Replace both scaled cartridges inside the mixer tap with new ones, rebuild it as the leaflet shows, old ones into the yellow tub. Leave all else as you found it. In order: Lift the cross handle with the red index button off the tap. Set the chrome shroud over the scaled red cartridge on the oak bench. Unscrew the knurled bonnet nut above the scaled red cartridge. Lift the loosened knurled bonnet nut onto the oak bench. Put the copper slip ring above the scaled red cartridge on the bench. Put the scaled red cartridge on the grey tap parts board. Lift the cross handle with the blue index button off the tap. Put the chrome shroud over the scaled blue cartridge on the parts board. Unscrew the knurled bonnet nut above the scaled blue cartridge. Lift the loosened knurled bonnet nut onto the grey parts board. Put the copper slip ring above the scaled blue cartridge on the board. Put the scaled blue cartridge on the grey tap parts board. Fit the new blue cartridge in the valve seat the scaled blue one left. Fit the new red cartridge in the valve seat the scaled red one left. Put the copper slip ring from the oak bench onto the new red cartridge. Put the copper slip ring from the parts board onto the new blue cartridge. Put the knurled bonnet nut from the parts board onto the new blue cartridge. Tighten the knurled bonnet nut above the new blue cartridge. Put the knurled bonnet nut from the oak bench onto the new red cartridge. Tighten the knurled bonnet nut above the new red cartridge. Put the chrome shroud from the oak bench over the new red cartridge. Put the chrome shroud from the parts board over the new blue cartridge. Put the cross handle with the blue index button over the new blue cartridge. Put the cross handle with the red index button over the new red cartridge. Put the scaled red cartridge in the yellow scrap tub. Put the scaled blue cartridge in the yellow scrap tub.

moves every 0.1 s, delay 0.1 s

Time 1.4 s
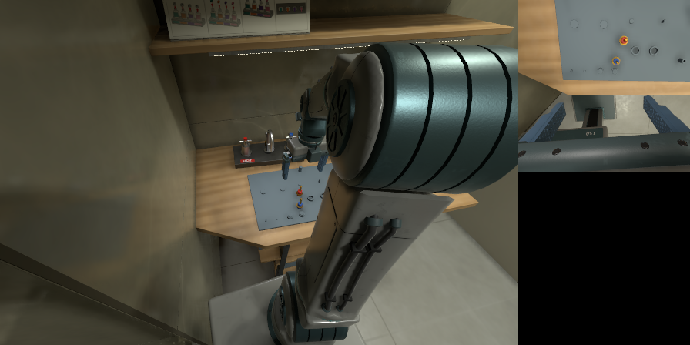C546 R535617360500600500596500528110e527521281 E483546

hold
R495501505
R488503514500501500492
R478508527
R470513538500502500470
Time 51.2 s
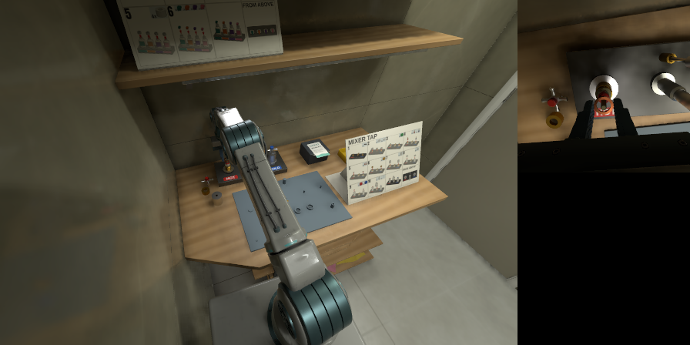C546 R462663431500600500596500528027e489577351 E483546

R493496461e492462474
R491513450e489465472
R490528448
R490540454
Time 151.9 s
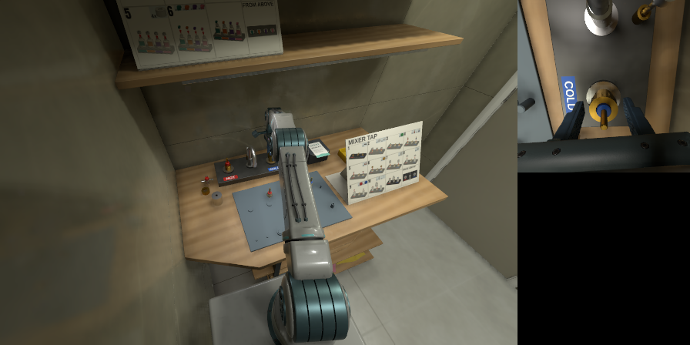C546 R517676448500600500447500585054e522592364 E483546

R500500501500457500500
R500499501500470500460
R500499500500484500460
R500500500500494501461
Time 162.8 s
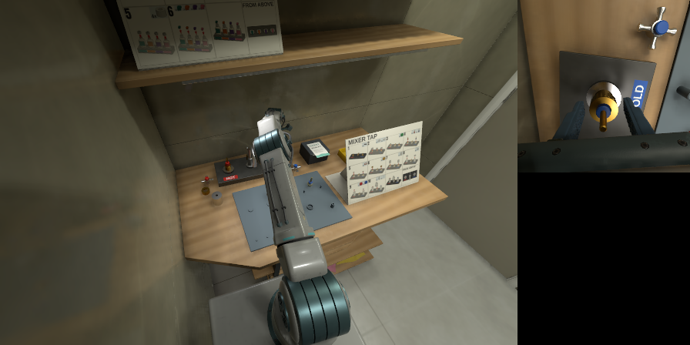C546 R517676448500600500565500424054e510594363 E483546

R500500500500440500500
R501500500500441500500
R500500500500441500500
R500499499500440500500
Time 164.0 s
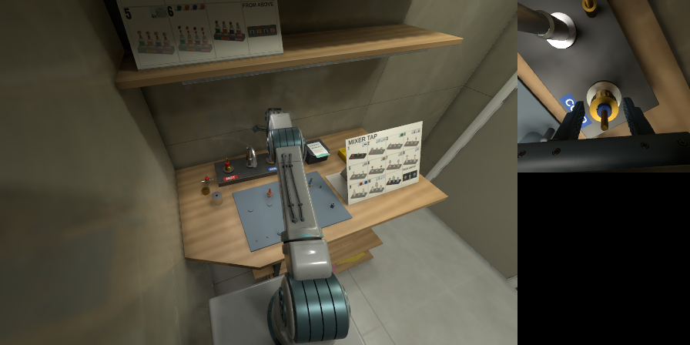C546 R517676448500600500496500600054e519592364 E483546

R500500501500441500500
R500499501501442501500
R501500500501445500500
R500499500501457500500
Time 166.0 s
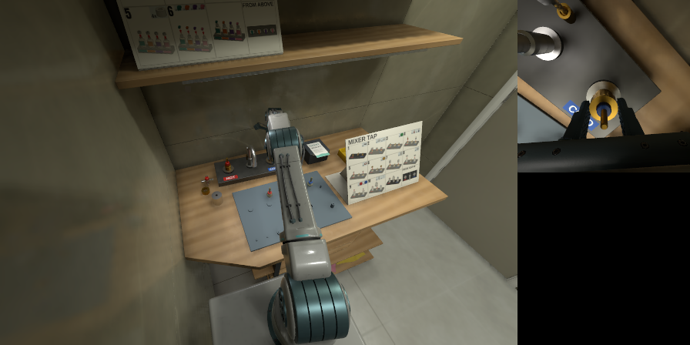C546 R517676448500600501558500581037e517592364 E483546

R500502500499560500500
R500502500499560500500
R500502500499560500500
R500502500499560500500
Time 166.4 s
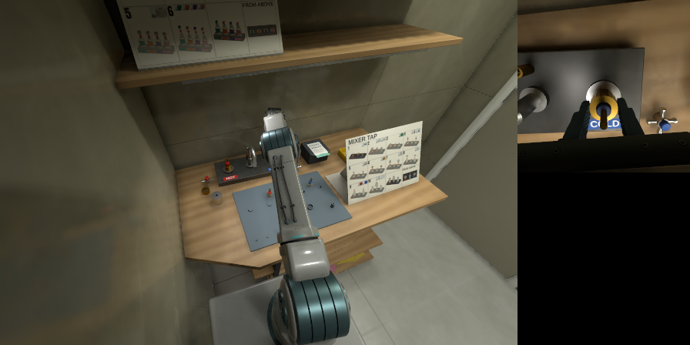C546 R517676448500600500599500513037e514592363 E483546

R500502500500560500500
R500502500500560500500
R501502500500560500500
R501502500500560500500
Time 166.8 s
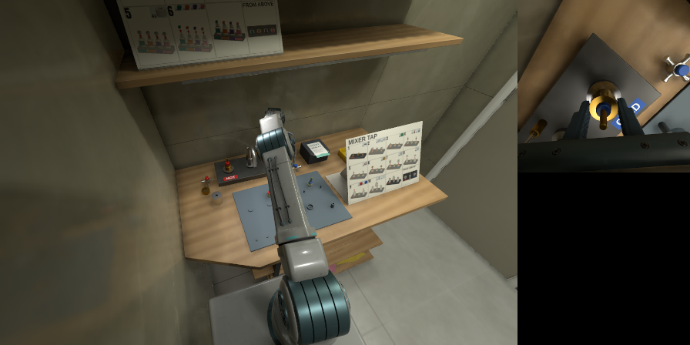C546 R517676448500600500576500436037e511593363 E483546

R501502500500560500500
R501502500500560500500
R501502500500559500500
R501502500500558500500
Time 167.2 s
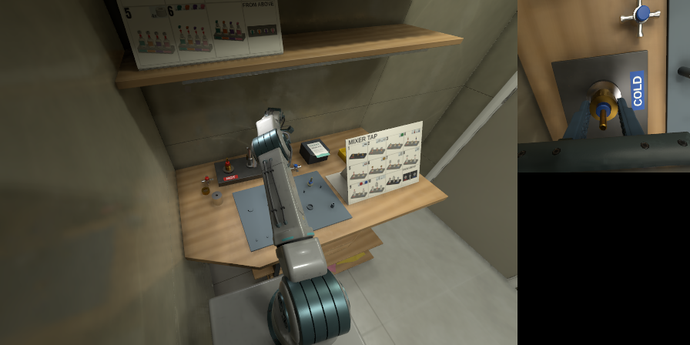C546 R517676448500600500505500400037e508595363 E483546

R501502500500555500500e492506500
R501502500500544500500
R501502500499530500500
R501502500499516500500
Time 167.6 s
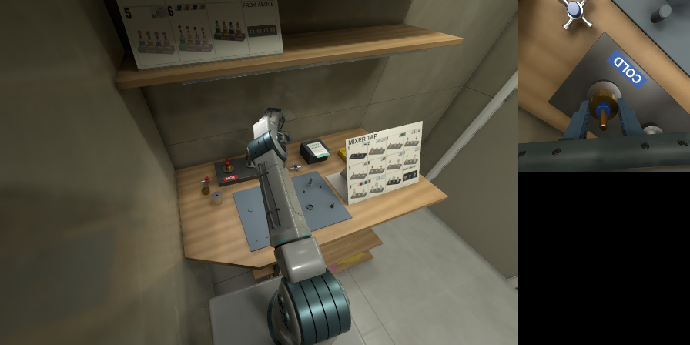C546 R517676448500600500447500415037e506597363 E483546

R501502500500507500500
hold
hold
R500501500500501500517
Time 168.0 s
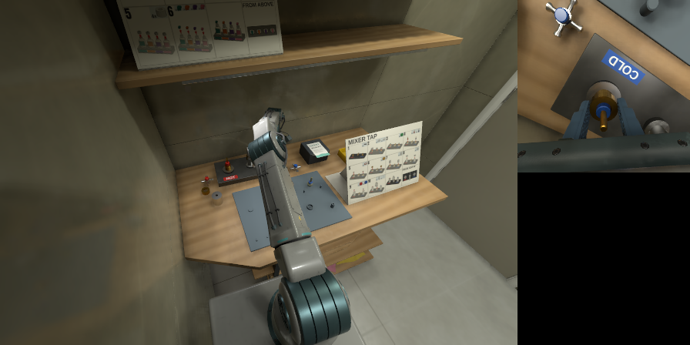C546 R517676448500600500443500418037e506597363 E483546

hold
hold
R501500500
R501498500
R501486500
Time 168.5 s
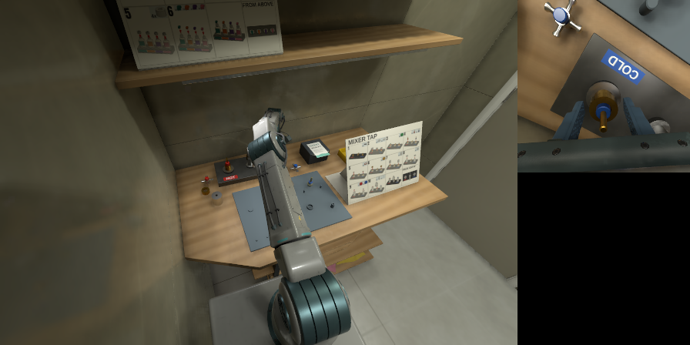C546 R517676448500600500442500419054e506597363 E483546

R500473500
R500463500
R500464497500498500500
R502469485500492500500
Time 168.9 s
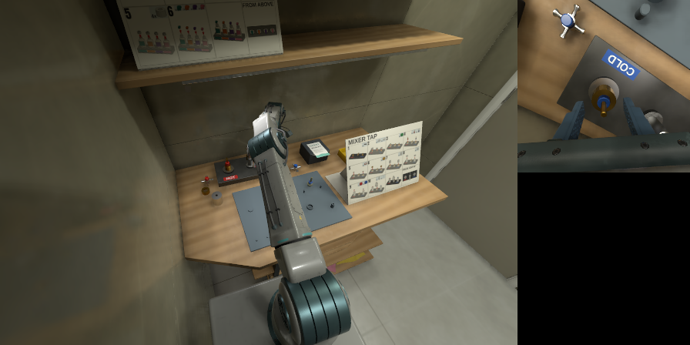C546 R517666448500600500442500419054e506590361 E483546

R503476469500486500500
R501481452500477500500
R497485441500471500500e478438461
R489490435500464500500
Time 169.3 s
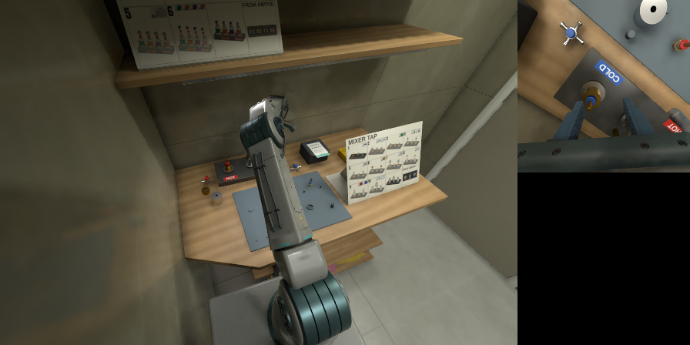C546 R518657434500600501462500407054e499568350 E483546

R479495434500461499500
R467501439499457499500
R457506447499455499500
R446511458499453500500
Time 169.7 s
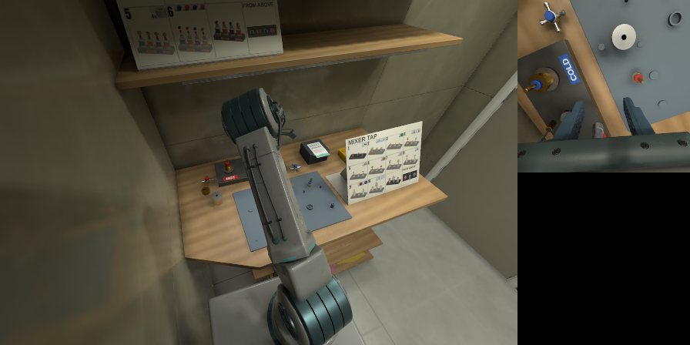C546 R508656410500600501516501401054e494550334 E483546

R440514468499453500500
R436516479500453500500
R433516488500453500500
R432517495500454500500
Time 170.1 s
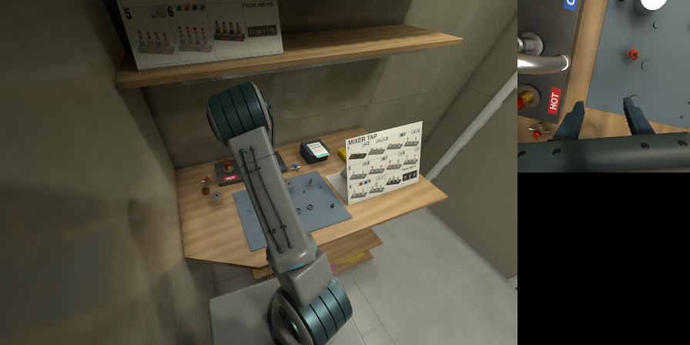C546 R484661398500600500573500432054e489549329 E483546

R432519500500455500500
R433521505500457500500
R435522508500460500500
R438526510500465501500
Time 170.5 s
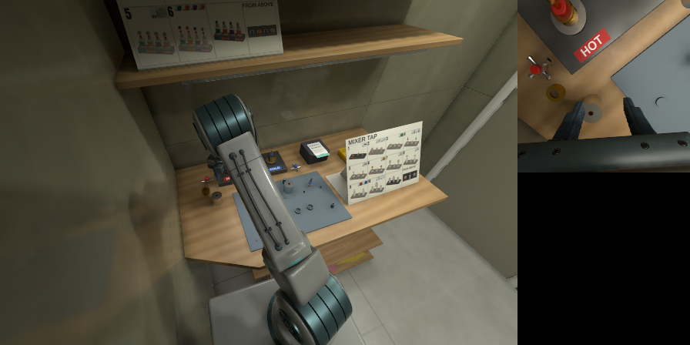C546 R457669399500600500599500487054e480559333 E483546

R444530510500469501500
R462530508500478500500
R480526505500486500500
R494515502501494501500
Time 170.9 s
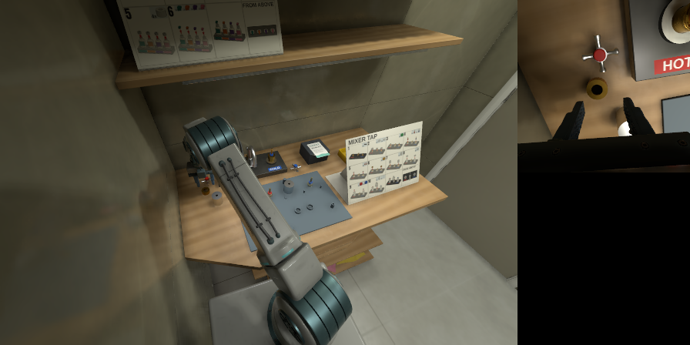C546 R438680402501600500597499525054e473573339 E483546

R499506501
hold
hold
R500510501
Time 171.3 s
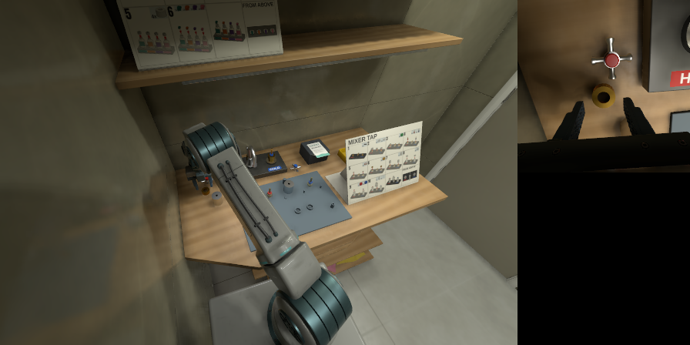C546 R437683402500600500596500528054e473574339 E483546

R500520501
R500524501
R500518501
R500509500500500500500
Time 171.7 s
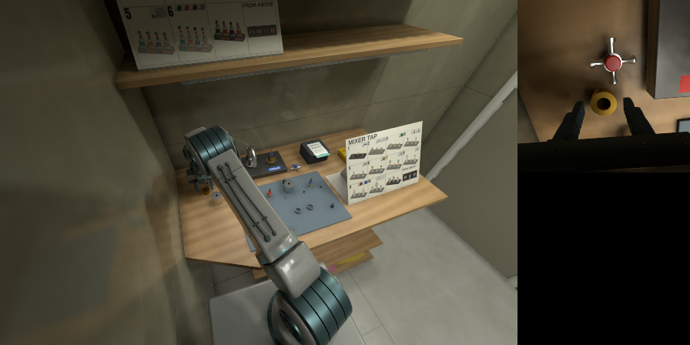C546 R437690403500600500596500528054e472579341 E483546

R500503499500500500460
R500500500500500500460
R501500500500500500460
R501500500500500500490
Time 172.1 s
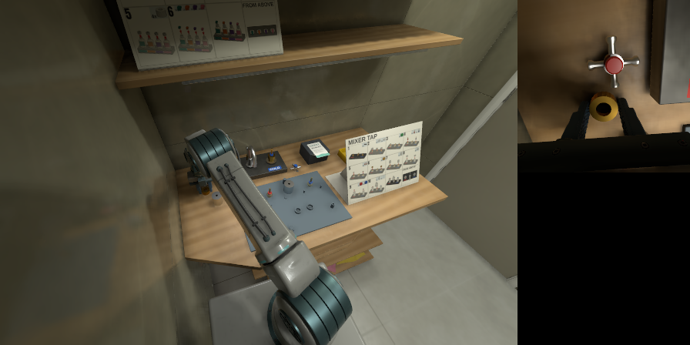C546 R437692403500600500596500528037e472580342 E483546

R500498500500500500490
R500488500500500500490
R500477500
R501471500500498500500
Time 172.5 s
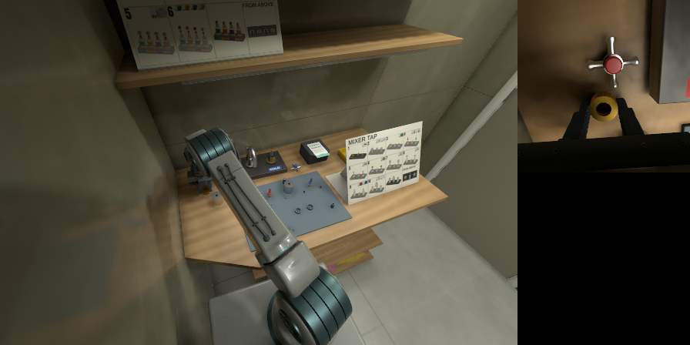C546 R437689403500600500596500528037e473577340 E483546

R502472502500494500500
R506474509500481500500
R511475515500468500500
R515474520500455500500
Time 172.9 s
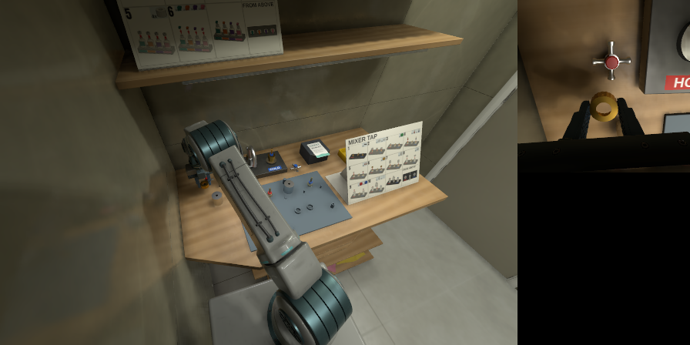C546 R438678405500600500590500544037e477572341 E483546

R517474522500447500500e523496512
R517476523500442500500
R517478522500441500500
R516479522500441500500
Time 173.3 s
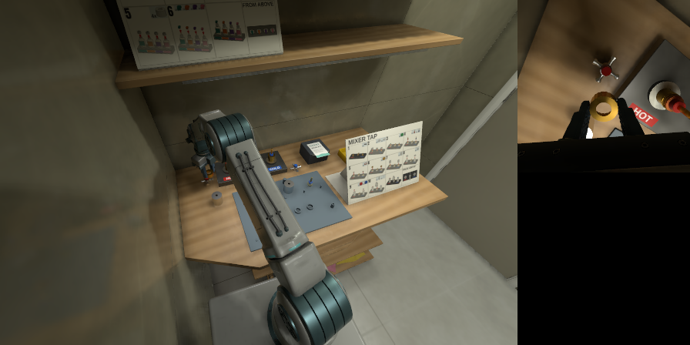C546 R445668413500600500537500593037e487571346 E483546

R517480522500441500500
R518482523500441500500
R520484524501442500500
R523488526501444501500
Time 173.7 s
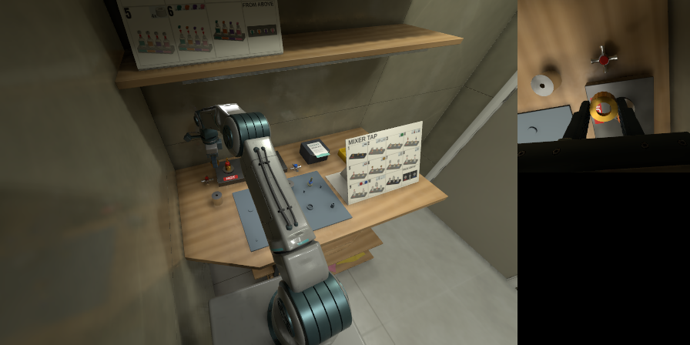C546 R452660422500600499458501591037e496573351 E483546

R525493525500448500500
R522501520500460500500
R515507513500473500500
R507506506500486500500
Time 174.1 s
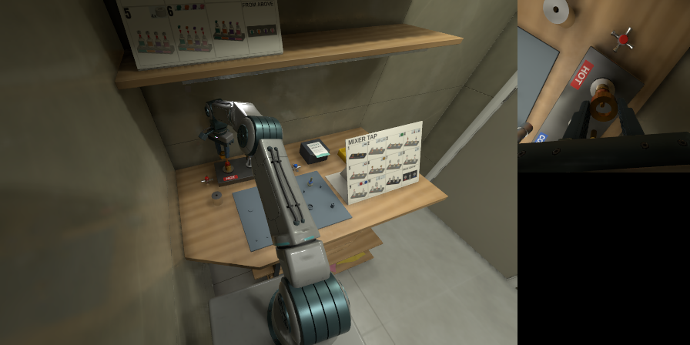C546 R461659431500600500412500548037e502579356 E483546

hold
R500500500501499500500
hold
hold
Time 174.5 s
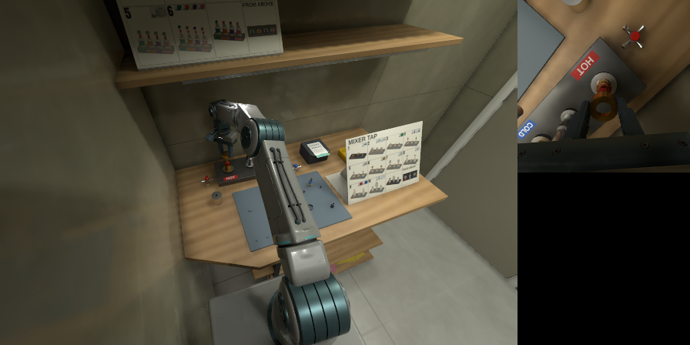C546 R462660432500600500409500541037e502579356 E483546

hold
R500510500
R500521500
R500529500
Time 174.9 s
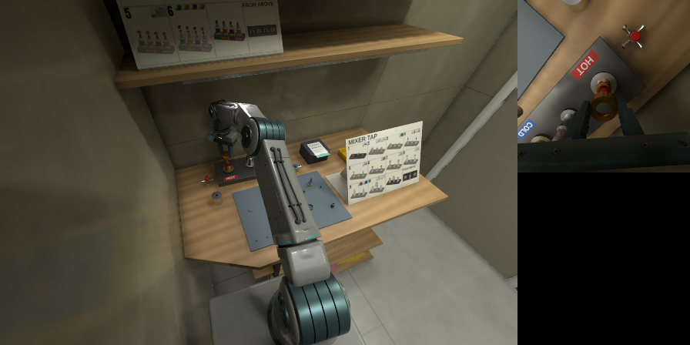C546 R462662432500600500409500541037e502581357 E483546

R500528500
R500522500
R500515500
R500510500
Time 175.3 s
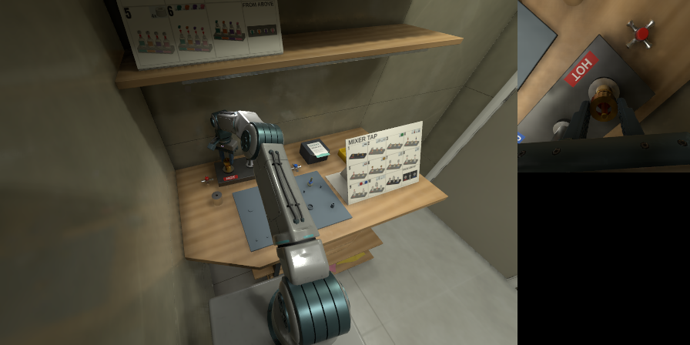C546 R462672432500600500409500541037e502585359 E483546

R501509499
R501505500
hold
hold
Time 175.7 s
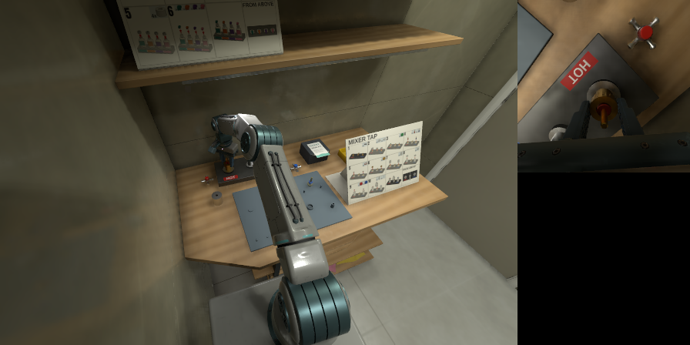C546 R462675432500600500409500541037e502586359 E483546

R501500500500512500500
R500500500500525500500
R500501500499541500500
R500501500499551500500
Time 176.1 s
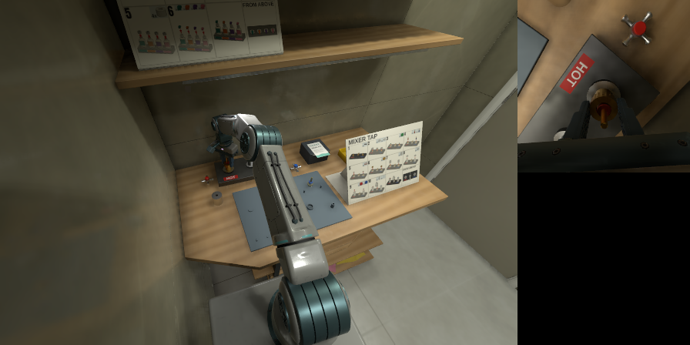C546 R462675432500600500420500560037e500586359 E483546

R500501500500558500500
R500501500500559500500
R501501500500560500500
R501501500500560500500
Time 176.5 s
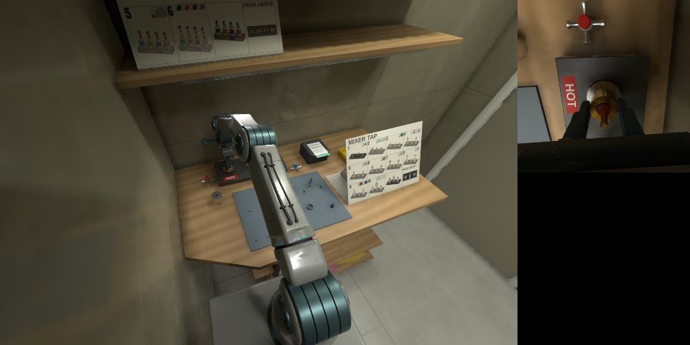C546 R462675432500600500485500599037e496585357 E483546

R501501500499560500500
R500501500499560500500
R500501500499560500500
R500501500499560500500
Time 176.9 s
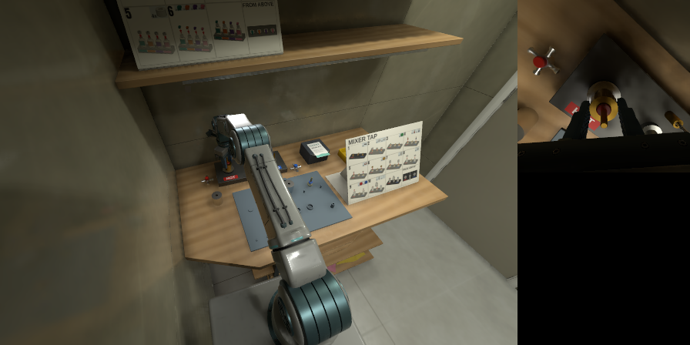C546 R462675432500600500563500577037e492585355 E483546

R500501500499560500500
R500501500499560500500
R500501500500560500500
R500501500500560500500
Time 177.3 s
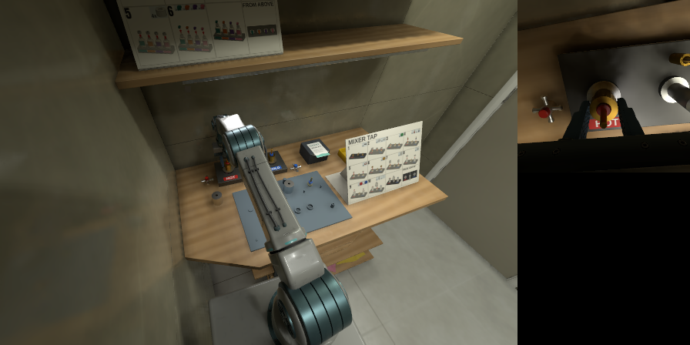C546 R462675432500600500600500506037e488585354 E483546

R500501500500559500500
R501501500500559500500
R501501500500560500500
R500501500500560500500
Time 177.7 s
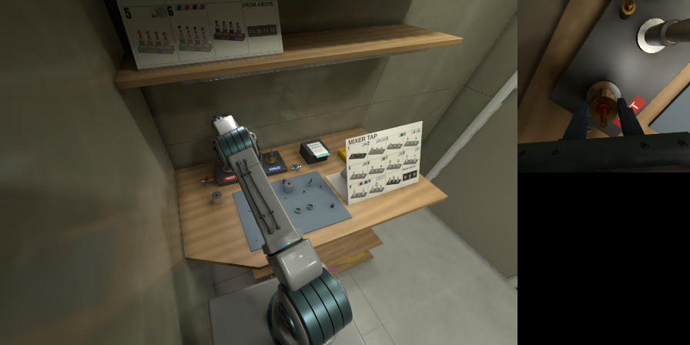C546 R462675432500600500572500431037e484586352 E483546

R500501500500560500500
R500501500500560500500
R500501501500558500500
R500501501500554500500
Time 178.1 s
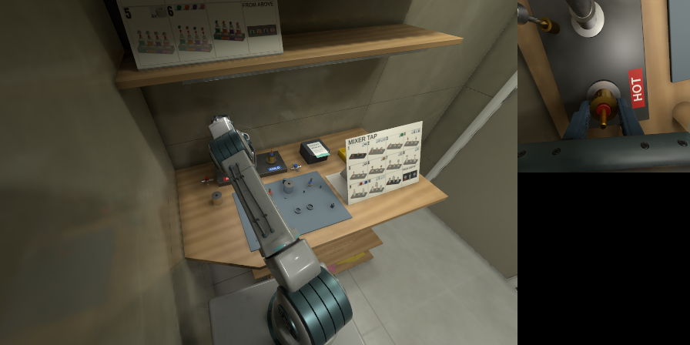C546 R462675432500600500498500400037e480588351 E483546

R500501501500543500500
R500501500500530500517
R500501500500516500500
hold
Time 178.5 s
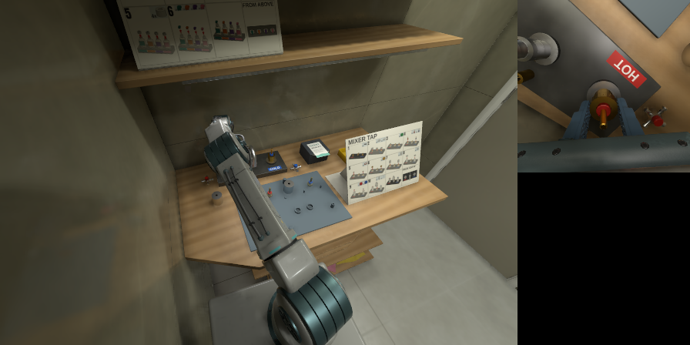C546 R462676432500600500447500415054e478589350 E483546

hold
R500499500
hold
hold
R500500500500488500500
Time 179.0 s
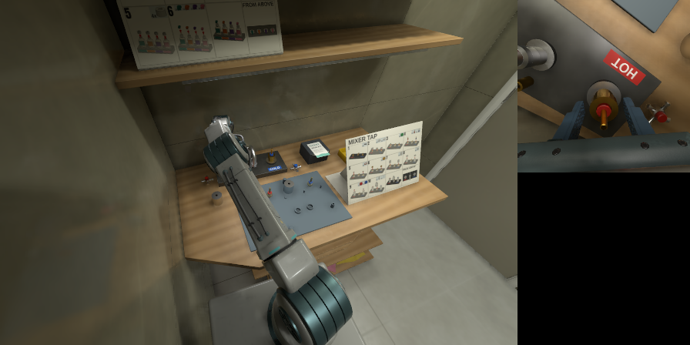C546 R462675432500600500445500416054e478589350 E483546

R500500500500475500500
R501500500500459500500
R501499500500449500500
R501500500500443500500e506498503
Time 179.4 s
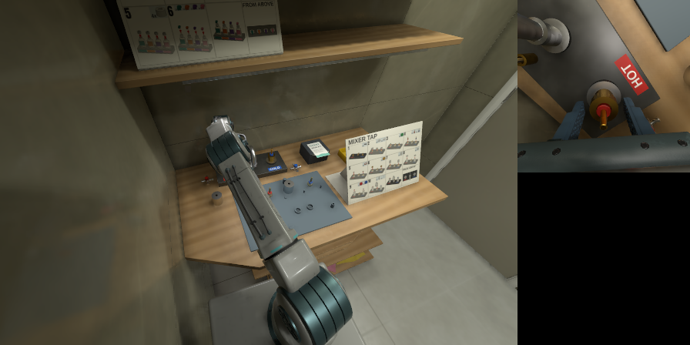C546 R462675432500600500492500400054e481587351 E483546

R500500500500441500500
R500501500500440500500
R500500499500440500500
R501500499500440500500
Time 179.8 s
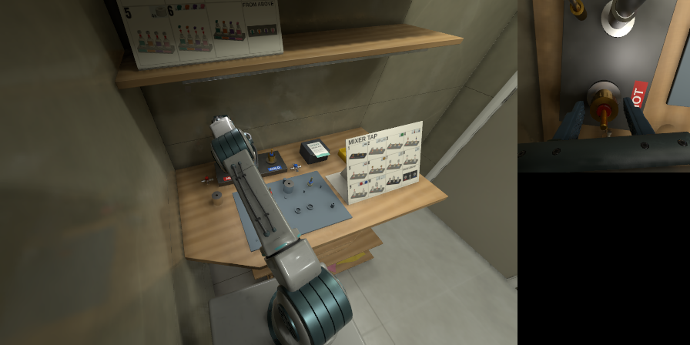C546 R462676432500600500567500426054e484586352 E483546

R500499500500440500500
R500500500500440500500
R500500500500441500500
R501500500500441500500
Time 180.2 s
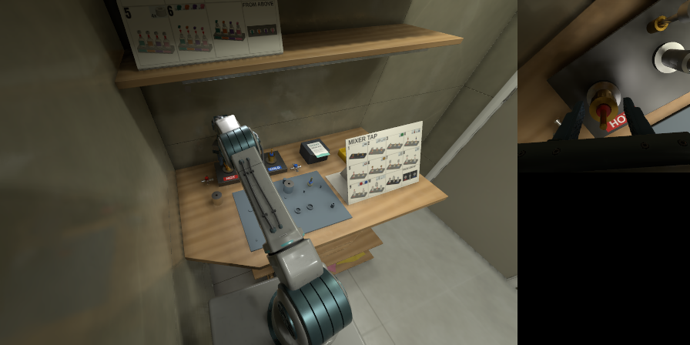C546 R462676432500600500600500499054e488585354 E483546

R500500500500440500500
R500500500500440500500
R500500500500440500500
R501499500500440500500
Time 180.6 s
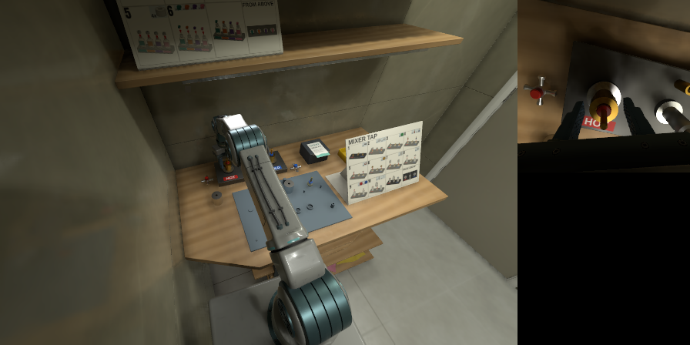C546 R462676432500600500568500573054e492585355 E483546

R500500500500440500500
R500500500500441500500
R500500500500441500500
R501500500500440500500
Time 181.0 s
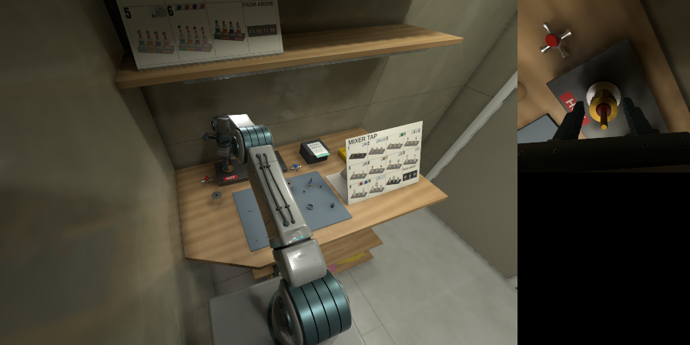C546 R462676432500600500493500600054e497586357 E483546

R500500500500440500500
R500500500500442500500
R499499501500446501500
R500499501500457501500
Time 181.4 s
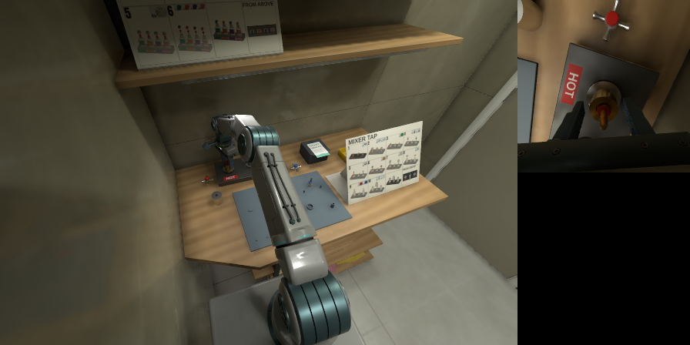C546 R462676432500600500423500564054e500587359 E483546

R500500500500470500460
R501500499500485500460
R500500499500494500460
R500500500500499500490
